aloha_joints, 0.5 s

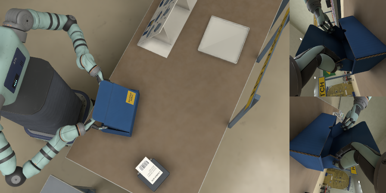R joints 36 55 -50 117 5 -33 13, 534 -131 900, 86 -3 -52, 19 95 25, 1, tips 11 33 103, 18 46 104, 3 48 105. L joints 29 35 -39 116 14 -46 -7, 530 75 900, 86 7 -51, -22 94 -24, 0, tips 12 -35 103, 17 -45 104, 3 -48 104. Torso joints 239. Base. Camera 879 -392 2422, -12 28 -95, 98 21 -6
[0.507, 0.605, -0.680, 2.021, 0.248, -0.794, -0.129, 0.00, 0.012, -0.035, 0.103, 0.017, -0.045, 0.104, 0.003, -0.048, 0.104, 0.630, 0.960, -0.864, 2.039, 0.089, -0.577, 0.235, 0.01, 0.011, 0.033, 0.103, 0.018, 0.046, 0.104, 0.003, 0.048, 0.105, 0.239, 0.000, 0.000, 0.000]

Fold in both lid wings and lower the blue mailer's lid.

[0.509, 0.604, -0.680, 2.017, 0.250, -0.794, -0.129, 0.00, 0.016, -0.048, 0.098, 0.017, -0.038, 0.101, 0.004, -0.045, 0.103, 0.631, 0.958, -0.864, 2.036, 0.090, -0.575, 0.235, 0.09, 0.012, 0.030, 0.103, 0.017, 0.049, 0.104, 0.003, 0.052, 0.104, 0.239, 0.000, 0.000, 0.000]
